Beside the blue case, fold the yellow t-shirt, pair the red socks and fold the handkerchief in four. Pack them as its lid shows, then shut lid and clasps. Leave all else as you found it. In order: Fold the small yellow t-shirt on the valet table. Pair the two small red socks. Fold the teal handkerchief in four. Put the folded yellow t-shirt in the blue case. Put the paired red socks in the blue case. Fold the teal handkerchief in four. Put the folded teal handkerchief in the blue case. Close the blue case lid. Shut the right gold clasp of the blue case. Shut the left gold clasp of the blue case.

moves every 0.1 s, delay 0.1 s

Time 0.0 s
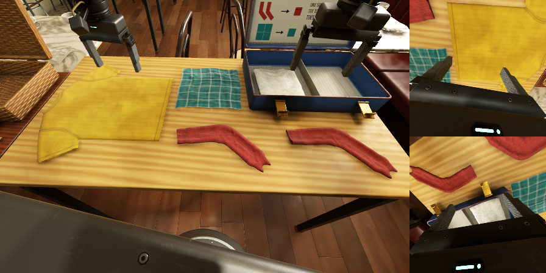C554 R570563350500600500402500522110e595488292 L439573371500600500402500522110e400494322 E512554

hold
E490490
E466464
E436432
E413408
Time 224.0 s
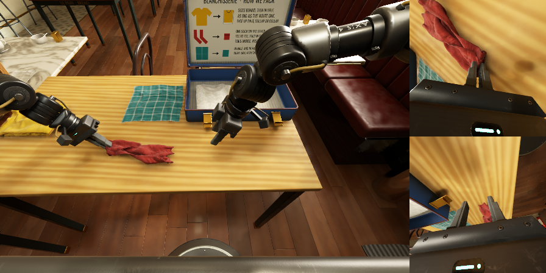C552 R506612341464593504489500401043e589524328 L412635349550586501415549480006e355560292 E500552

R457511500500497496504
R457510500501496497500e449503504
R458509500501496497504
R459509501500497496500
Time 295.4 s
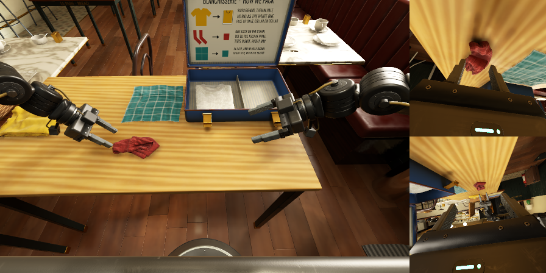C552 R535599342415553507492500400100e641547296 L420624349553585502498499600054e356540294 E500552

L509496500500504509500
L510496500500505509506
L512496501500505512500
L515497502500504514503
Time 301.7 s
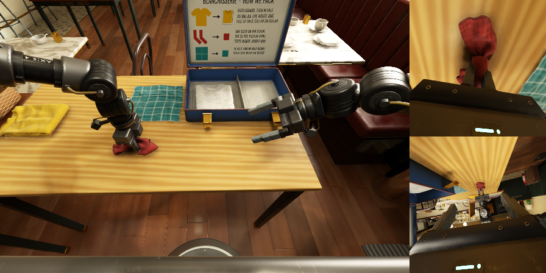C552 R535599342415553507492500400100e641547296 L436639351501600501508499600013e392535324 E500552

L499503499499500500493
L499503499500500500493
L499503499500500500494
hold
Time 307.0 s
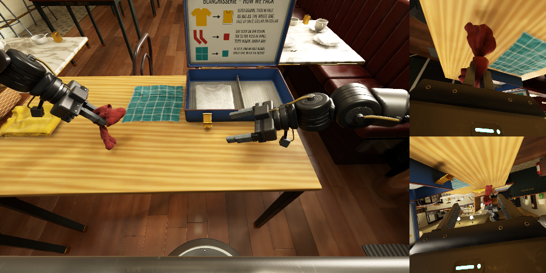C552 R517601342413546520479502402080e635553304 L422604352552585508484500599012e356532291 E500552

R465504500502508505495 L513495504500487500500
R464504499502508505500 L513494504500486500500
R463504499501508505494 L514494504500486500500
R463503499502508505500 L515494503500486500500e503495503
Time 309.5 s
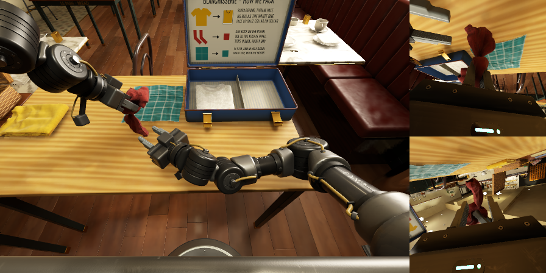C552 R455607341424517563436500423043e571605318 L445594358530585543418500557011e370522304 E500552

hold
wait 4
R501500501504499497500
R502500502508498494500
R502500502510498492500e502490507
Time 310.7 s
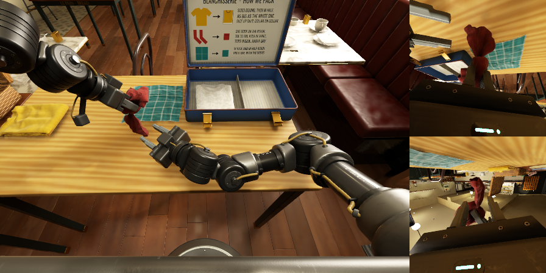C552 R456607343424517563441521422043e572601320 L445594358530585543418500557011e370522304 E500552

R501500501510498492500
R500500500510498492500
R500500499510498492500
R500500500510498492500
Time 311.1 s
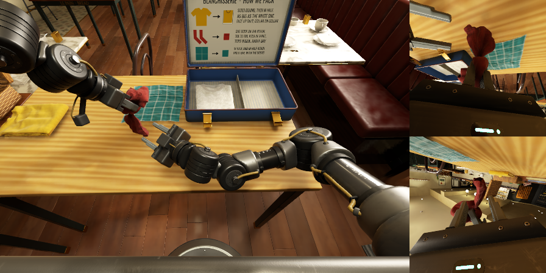C552 R456607343424517563446539425046e572599321 L445594358530585543418500557011e370522304 E500552

R500500500510498492500e498491505
R500500500510498492500
R500500500510498492500
R500500500511498492500
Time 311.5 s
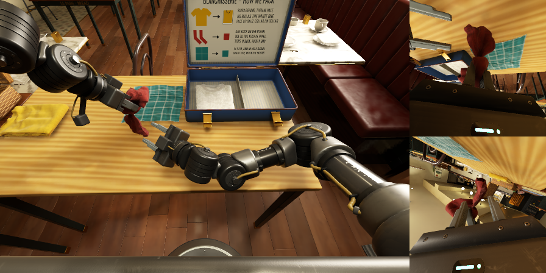C552 R456607343424516563454555430046e571596323 L445594358530585543418500557011e370522304 E500552

R500500500510498492500
R500501500510497492500
R500501500510497492500
R500500500510498492500
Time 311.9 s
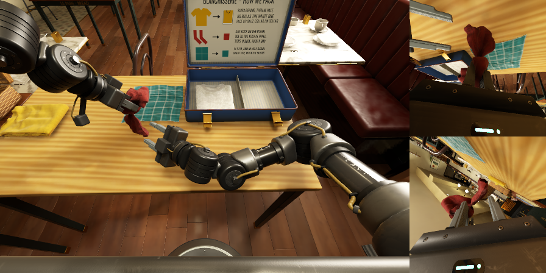C552 R456608343424516563464570438046e571594324 L445595358530585543418500557011e370522304 E500552

R500500500510498492500
R500500499510498492500e496493504
R500501500510498492500
R499500500510498493500
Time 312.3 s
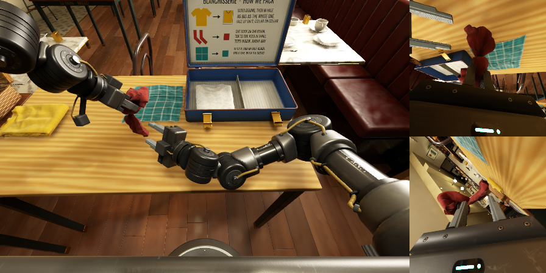C552 R456608343424516563476583450046e570591326 L445594358530585543418500557011e369522304 E500552

R500501500510498493500
R500501500511498492500
R500500500510498492503
R500500500510498492500
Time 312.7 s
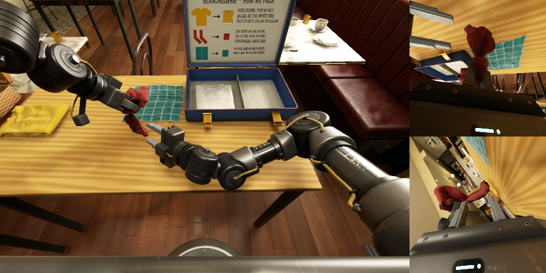C552 R456608343424515563487592462046e569590327 L445594358530585543418500557011e370522304 E500552

R500500500510498492500e496493503
R500501500510498492500
R500501500510498492500
R500501500510499492500
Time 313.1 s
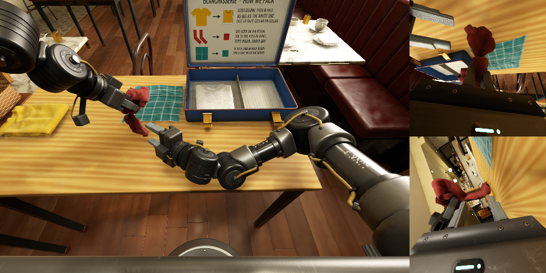C552 R456608343423515563497596474049e568588328 L445594358530585543418500557011e370522304 E500552

R499501500510499492500
R499501500510498492500e495495502
R500500501510498493500
R500501500510498493500
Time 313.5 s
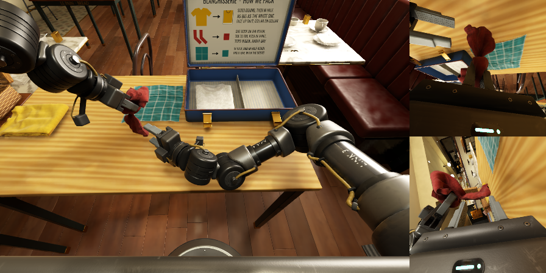C552 R456609343424515563509599488049e567586328 L445594358530585543418500557011e370522304 E500552

R500501500510498493500
R500500500506499495500e497494502
hold
hold
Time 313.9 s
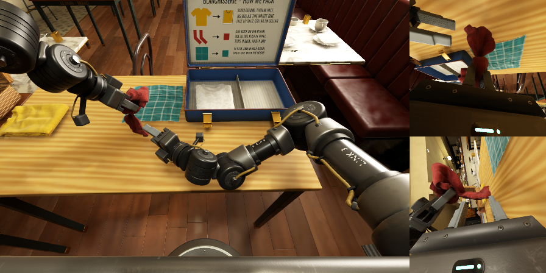C552 R456609344424514563519598501049e565584329 L445594358530585543418500557011e370522304 E500552

R500500500500500500500
R500500500501500500500
R500500500504499497500
R500501500508498494500
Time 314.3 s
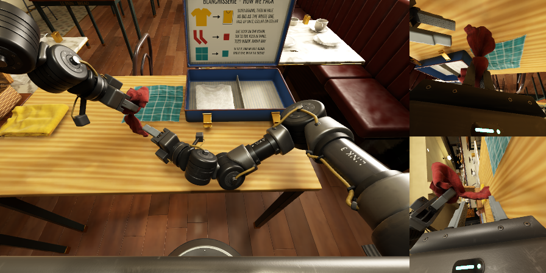C552 R456609344424514563520598502049e565584329 L445595358530585543418500557011e369522304 E500552

R500501500510498493500
R500502500510498492500
R500501500510498492500
R500501500511499492503
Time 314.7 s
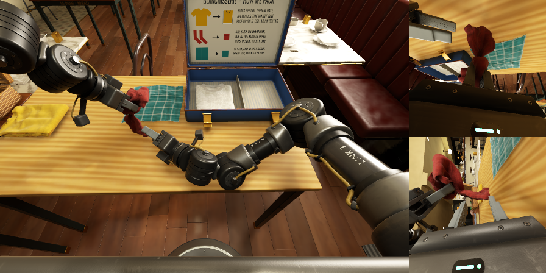C552 R456610344423514563530594516049e564583330 L445595358530585543418500557011e370522304 E500552

R500501500511499492500
R500501500510498492500e499501500
R500501501510498492500e504504499
R500502501510498492500e504509497
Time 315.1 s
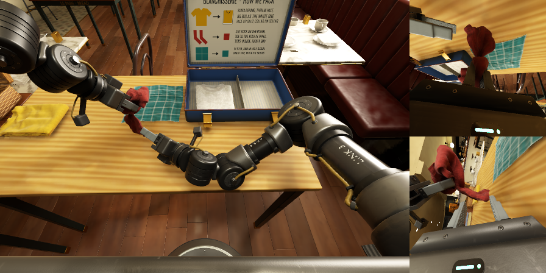C552 R456610344423513563540586531052e563582330 L445594358530585543418500557011e370522304 E500552

R500501500510499492500
R499501500510499493500
R499501500510498492500
R500501500510498492500e501500500
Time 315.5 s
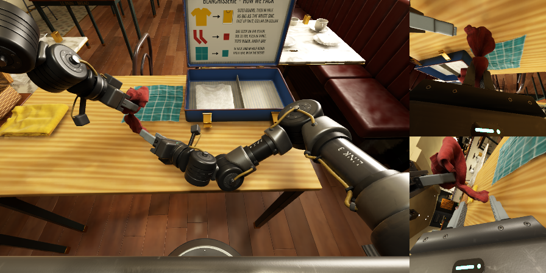C552 R455611344424512563548576544052e563584329 L445594358530585543418500557011e370522304 E500552

R500501500510498492500
R500502500510498492500
R499502500511499492500e501505498
R499502500511499492500e504511496
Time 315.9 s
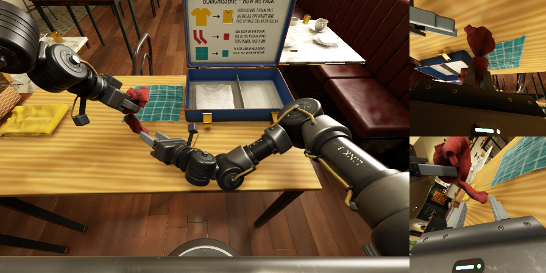C552 R455612344423512563556560557052e563584329 L445594358530585543418500557011e370522304 E500552

R500502500510499493500
R501501501510498493500
R500501500510498492500
R499501500510499492500
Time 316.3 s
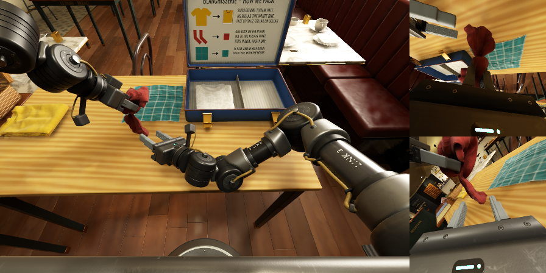C552 R455612344423512563560547565052e564586328 L445594358530585543418500557011e369522304 E500552

R499502500510499492500e500503499
R499502500510498492500e504508497
R500501501510498492500
R500502500510499492503
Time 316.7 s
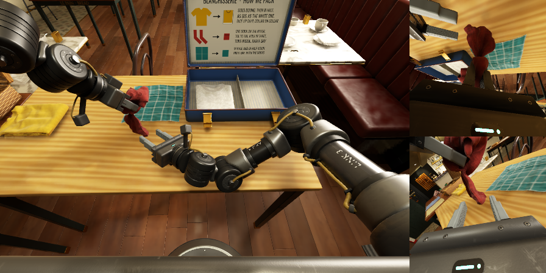C552 R455613344423512563563530572052e564586328 L445594358530585543418500557011e370522304 E500552

R500502500510499492500
R499502500510498492500e500504498 L500500500
R499501501510498493500e504508497
R500502501510499492500
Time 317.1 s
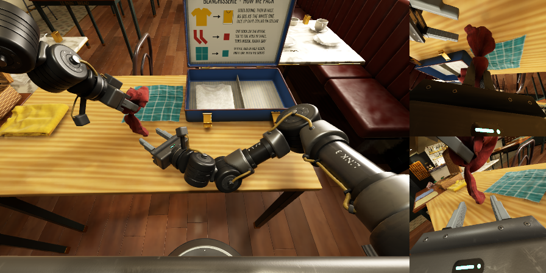C552 R455614345423511563564511576055e563587328 L445594358530585543418500557011e370522304 E500552

R501502501511499492500
R499502500511498492500
R499502500510498492500
R499501500510499492500
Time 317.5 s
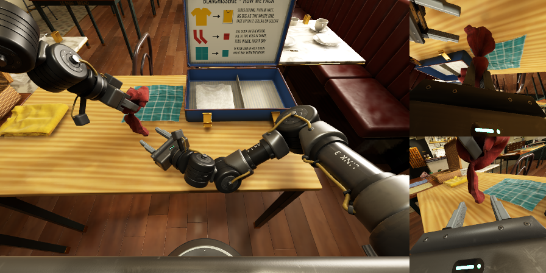C552 R454614345423511563562492578055e563587328 L445594358530585543418500557011e370522304 E500552

R500502500510499492500
R500502500509499493500
R500501500506499496500
hold
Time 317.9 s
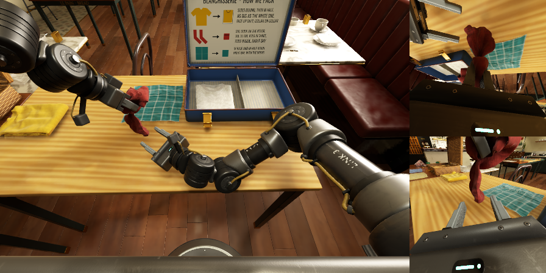C552 R454615345423510563560475576055e561586328 L445594358530585543418500557011e370522304 E500552

R500500500
R500500500500500500500
hold
R499500501
R495501505
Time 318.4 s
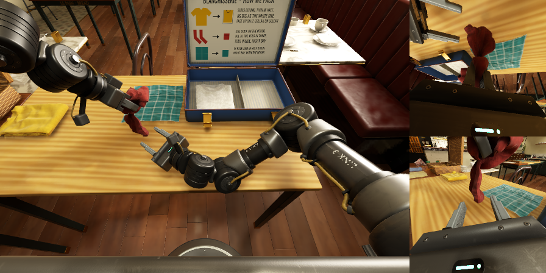C552 R454615345423510563559474576055e561586328 L445594358530585543418500557011e370522304 E500552

R489501509500500500493
R484502513
R481503515500500500487
R480504516
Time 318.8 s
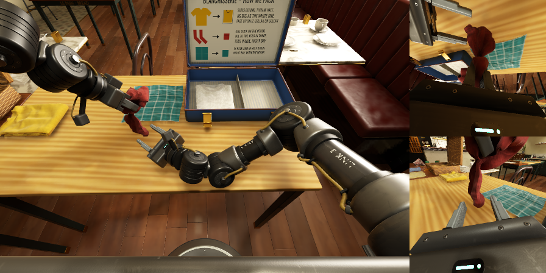C552 R449616349423510563559474576047e558585328 L445594358530585543418500557011e370522304 E500552

R481504516500500500488
R484502513
R489501509500500499482
R494501504e494496500
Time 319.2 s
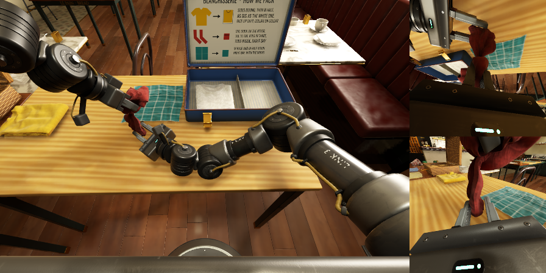C552 R442617356423510563559474576024e553585328 L445594358530585543418500557011e370522304 E500552

R497500503e496495501
hold
hold
hold
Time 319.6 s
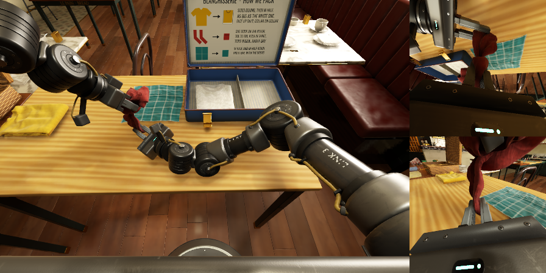C552 R440618357423510563559474576012e551584328 L445594358530585543418500557011e370522304 E500552

R500500499500500500494
R500500499500500500494
R500500500500500500494
hold
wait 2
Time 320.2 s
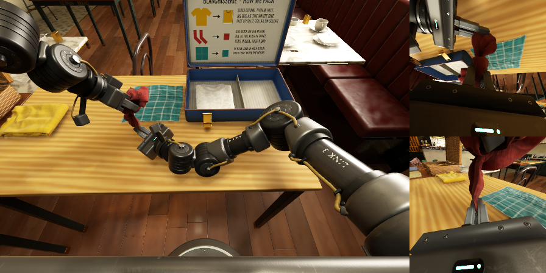C552 R440618357423510563559474576003e551584328 L445594358530585543418500557011e370522304 E500552

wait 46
R499499496496501503500 L501500499499500501500
R497499493491502506500 L501500499497500502500
R496499492489502508500 L502500499496500503500e511490506
R497498492488501509500 L502501499495500504500
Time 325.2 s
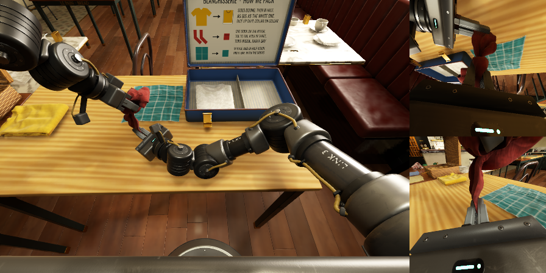C552 R439617355424511564562483577003e551585328 L445594358529587541418500557011e371521305 E500552

R497498491488501509500 L502502499494500504500
R496498491487502509500 L502502499494500504500
R495498491486502509500 L502503499494501504500
R495498491486502510500 L502503499494501504500
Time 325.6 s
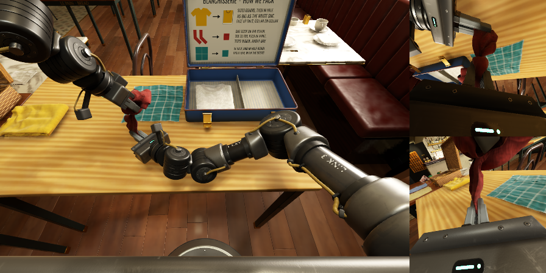C552 R438617351423513563564506577003e551590326 L446595357524591534418500557011e376518308 E500552

R497499492489502508500 L503504499495500504500
R498499493491502507500 L502504499496500504500
R498499495492502506500 L501503499496500503500
R497499495492501506500 L501503499496500502500
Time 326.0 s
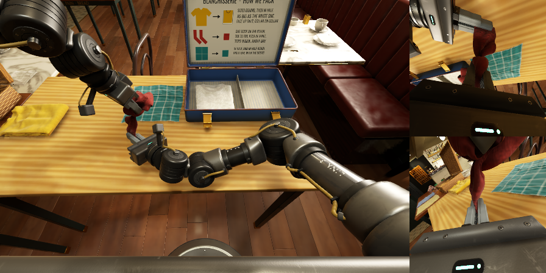C552 R436616348424514563564525572003e551594323 L447597357519594527419500558011e381516311 E500552

R497500495492501506500 L501503499497500502500
R498500495492501506500 L502504499497500503500
R499499495492502505500 L502504500496500503500
R499499495491502506500 L502504500496500503500
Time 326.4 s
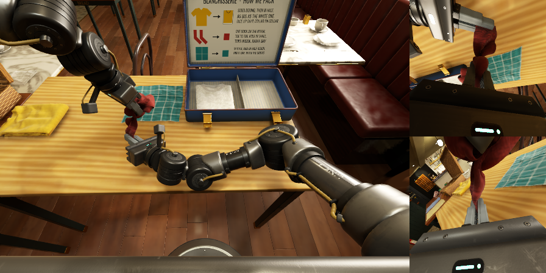C552 R435616346424515563563538568003e551598322 L448598357515596522419500559011e384515313 E500552

R498499495491502506500 L501505499496500502500
R498500495491501506500 L501505499496500503500
R498500495491501506500 L501505499496500503500
R499500496491502506500 L502505500497500503500
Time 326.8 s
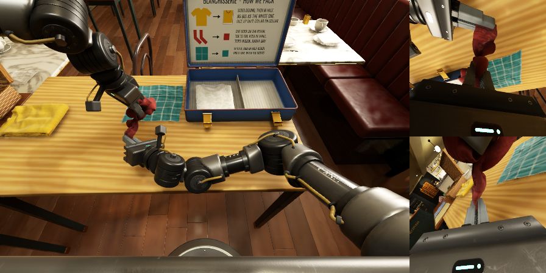C552 R435616344424516563561552560003e551601320 L448601356512598516419500559011e388515316 E500552

R499499496491502507500 L502506499496500503500
R499500496491502507500 L502507499496500503500
R499500496491502506500 L501507499496500503500
R499500496491502506500e499505496 L502507499496500503500
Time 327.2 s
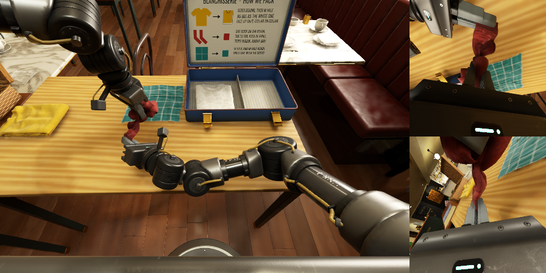C552 R434616343424517563557565551003e551605317 L449603356508599511419500559011e393516319 E500552

R499500496491502507500 L502506499496501503500
R499500497491502507500 L502507499496501503500
R499501497491502506500 L501508499496500503500
R500501496491502506500 L501507499496500502500
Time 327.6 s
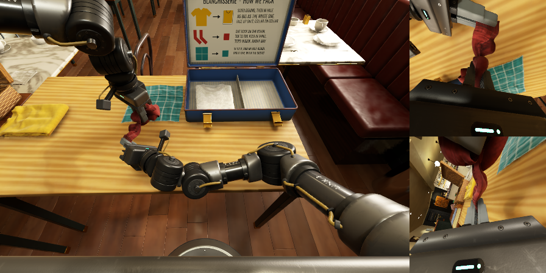C552 R434616341424518563551576540003e551607315 L450606356503600505420500560011e397516321 E500552

L501504500498500501500
R500500499
R500500500500500500500
hold
hold
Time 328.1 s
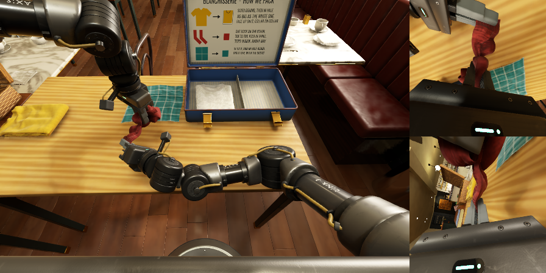C552 R434617340424519562548581534003e550610313 L450608356502600502420500560011e400517323 E500552

R500500499496501503500 L501503500498500502500
R500500498493502505500 L501507499496500503500
R500501498491502506500 L502509499496500503500
R500501498491502507500 L502509499496500503500e514502506
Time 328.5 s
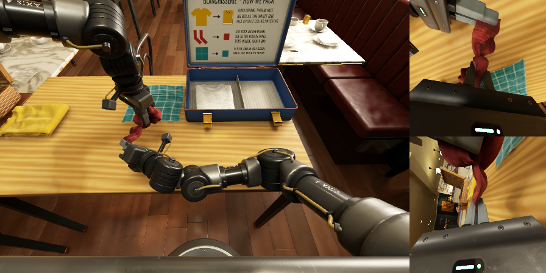C552 R433617340424520562545585528003e550611312 L450610355499600499420500561011e402518324 E500552

R500501498491502507500 L501509499496500503500
R501501498491503506500 L501508500496500503500
R501502498491503506500 L501509499496500503500
R501501499491502506500 L502509499496500503500
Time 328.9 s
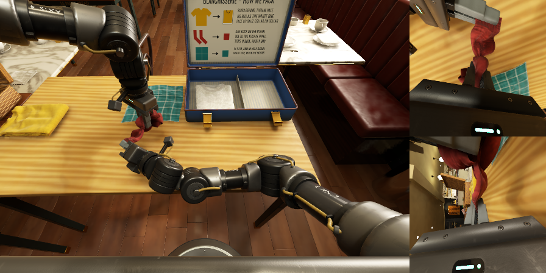C552 R434617339425521562538591515003e550614309 L450613355495600493421500561011e407519327 E500552

R501501499491502507500 L502509499496500503500
R502502499491503506500 L502509499496500503500
R501502499491503506500 L501509500497500503500
R501502499491502506500 L501509500497500503500
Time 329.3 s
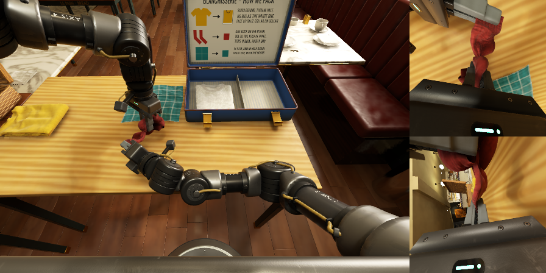C552 R434618339425522562529596501003e550618306 L451617355491599488421500561011e413522329 E500552

R502501499492502506500 L502509499496500503500
R502502499492502506500 L502509499496501503500
R502501500492502506500 L502509499497501503500
R502502500492503506500 L501509499497500503500
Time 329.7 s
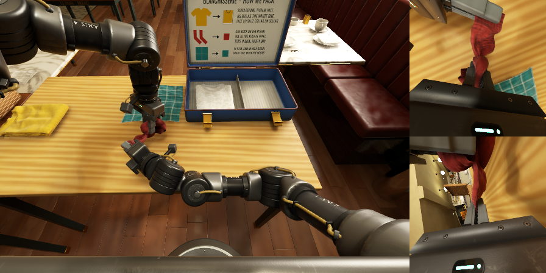C552 R435619339425523562520597489003e551620303 L452621355486598483421500562011e418525331 E500552

R502502500492503506500 L501509499
R502502500492502506500 L501509500499500501500
R502503501492502505500 L501509500
R503502501492502505500 L501509499
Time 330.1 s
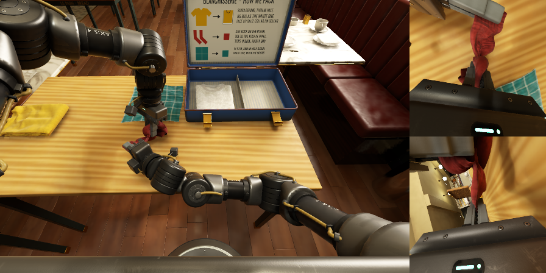C552 R436620339425524562512597477003e551623300 L452625355484597480422500562011e422528333 E500552

R503503501490503507500 L502512499500500500500
R505504502487504509500 L502514499
R505505502486505510500 L502515498500501500500
R505504503487504509500e503507492 L502514499
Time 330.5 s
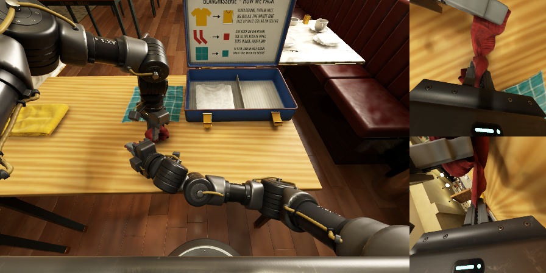C552 R437621340425526562500592462003e552626297 L453630354484597480422500562011e423532334 E500552

R505504503488504509500e503506493 L502514499e506507502
R506504503489504508500 L502513499
R506504503489504507500 L502511499
R505504503491503506500 L502510499500501500500
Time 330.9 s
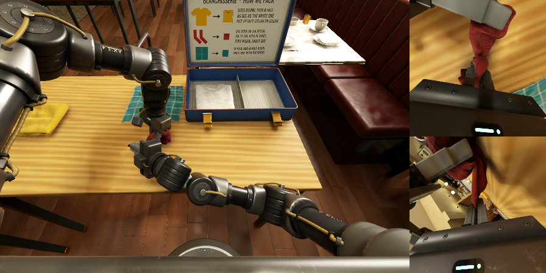C552 R439623341426527561486584447003e553629293 L454636354483597480422500563011e425535334 E500552

R503503502494502504500
R501501501
hold
hold
hold
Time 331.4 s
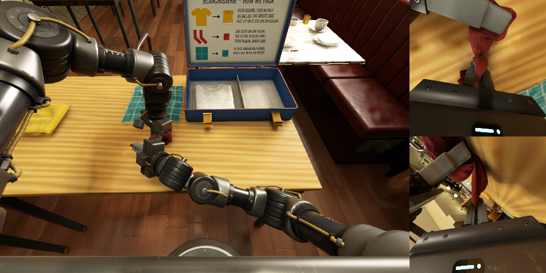C552 R440624341426528561481579441003e553630291 L454637354483597480423499564011e426537335 E500552

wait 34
L500502500499500499514
L501502500499500499531
hold
hold
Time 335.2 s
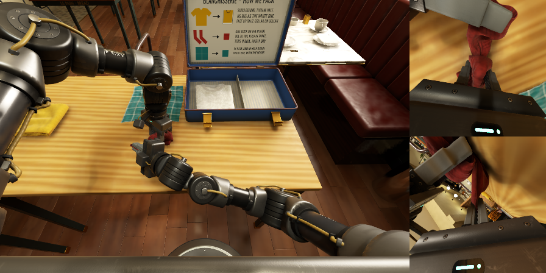C552 R440624341426528561481579441003e553630291 L454638354484597480423501564042e426537335 E500552

hold
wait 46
L499501499500500500516
hold
L500501500
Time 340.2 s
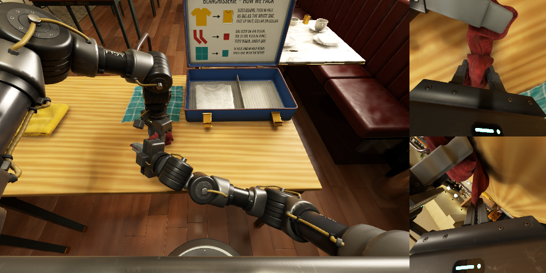C552 R440624341426528561481579441003e553630291 L454638354484597480423500564043e425537335 E500552

hold
L500501500500500500510
hold
L500499501
